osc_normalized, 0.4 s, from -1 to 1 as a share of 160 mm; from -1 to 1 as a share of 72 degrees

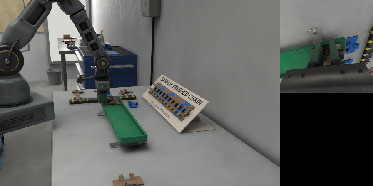R 427 -95 71, 6 13 -99, 48 87 14, 17. Base. Camera -300 -1019 459, 70 65 -29, 69 -72 2

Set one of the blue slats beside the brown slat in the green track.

[-0.004, -0.001, 0.052, 0.000, 0.000, 0.000, 0.31, 0.000, 0.000, 0.000]
